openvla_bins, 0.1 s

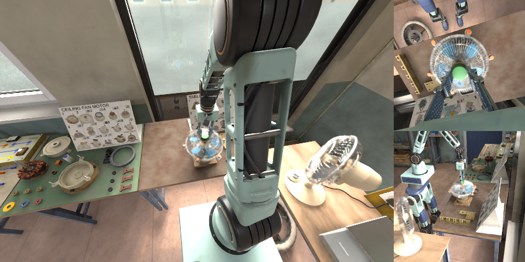R 45 16 716, 0 66 75, -98 13 -12, 42. Base. Camera 789, 0 -66 -75

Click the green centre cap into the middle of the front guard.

128 131 131 128 128 128 59 128 128 128
